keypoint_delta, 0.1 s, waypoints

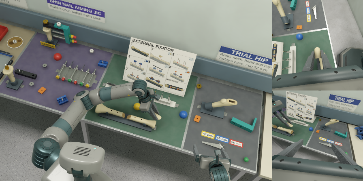R 447 1400 592, 8 64 76, 99 1 -10, 128. L 204 1510 838, 43 89 -13, -29 1 -96, 27. Base. Camera 1635, 5 83 55, 100 -6 0

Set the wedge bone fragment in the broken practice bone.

R501501500499499499499499499 L396511524545475513529476463 B500500500
